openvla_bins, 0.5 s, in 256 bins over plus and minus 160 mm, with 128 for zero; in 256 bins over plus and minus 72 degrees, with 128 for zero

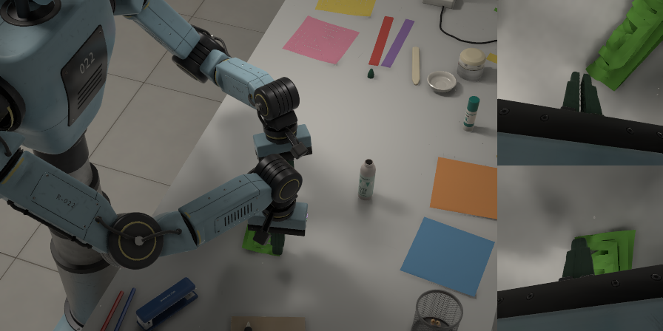R 59 166 1640, 3 68 73, -99 -9 13, 0. L 82 34 1716, 13 80 59, -97 21 -7, 4. Camera 1324, -3 -68 -73

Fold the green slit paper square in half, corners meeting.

128 128 128 128 128 128 0 131 132 122 145 105 120 0
